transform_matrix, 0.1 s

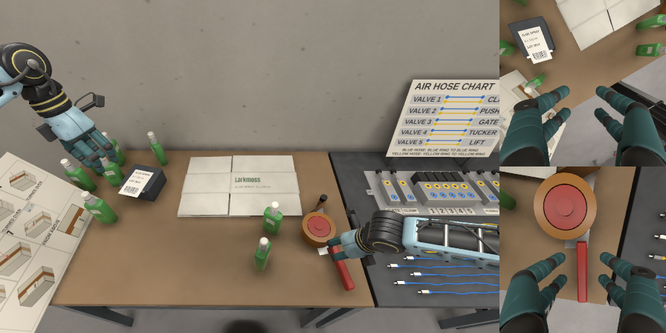R 379 -272 93, 21 3 -98, 16 -99 0, 47, tips 19 -32 131, 19 32 131, -19 32 131, -19 -32 131. L 494 356 348, -10 -18 -98, -47 -86 20, 36, tips 19 26 131, 19 -26 131, -19 -26 131, -19 26 131. Base. Head 0 49. Camera 132 0 740, 66 0 -75, 0 -100 0
right matrix: 0.964 0.165 0.207 0.379 0.161 -0.986 0.033 -0.272 0.210 0.001 -0.978 0.093; gripper: 0.047; thumb: 0.019 -0.032 0.131; index: 0.019 0.032 0.131; middle: -0.019 0.032 0.131; ring: -0.019 -0.032 0.131
left matrix: 0.875 -0.474 -0.098 0.494 -0.484 -0.857 -0.178 0.356 0.000 0.203 -0.979 0.348; gripper: 0.036; thumb: 0.019 0.026 0.131; index: 0.019 -0.026 0.131; middle: -0.019 -0.026 0.131; ring: -0.019 0.026 0.131
base: 0.000 0.000 0.000
head: 0.001 0.850

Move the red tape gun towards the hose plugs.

right matrix: 0.964 0.165 0.207 0.380 0.162 -0.986 0.033 -0.272 0.210 0.001 -0.978 0.058; gripper: 0.048; index: 0.019 0.033 0.131
left thumb: 0.019 0.025 0.130; index: 0.019 -0.027 0.131; ring: -0.019 0.025 0.131
head: -0.001 0.850
